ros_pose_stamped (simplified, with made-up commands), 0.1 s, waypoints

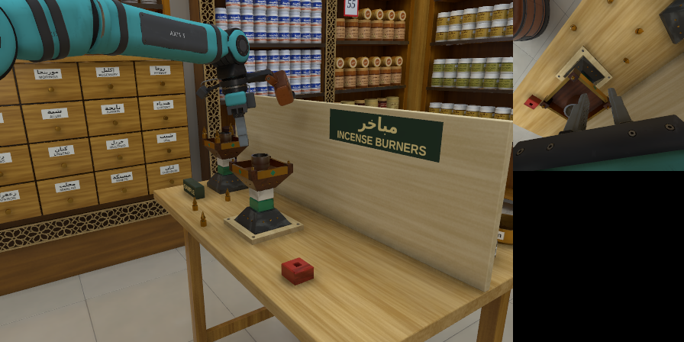R 757 95 214, 9 -10 -99, 71 70 -1, 33. Camera 110 -588 395, 68 68 -27, 70 -72 -3
pose: {position: {x: 0.7566, y: 0.0951, z: 0.2136}, orientation: {x: 0.384, y: 0.921, z: -0.028, w: 0.058}}
gripper: {position: 0.0326}

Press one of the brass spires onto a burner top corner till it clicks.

pose: {position: {x: 0.7728, y: 0.1711, z: 0.1584}, orientation: {x: 0.293, y: 0.946, z: -0.036, w: 0.137}}
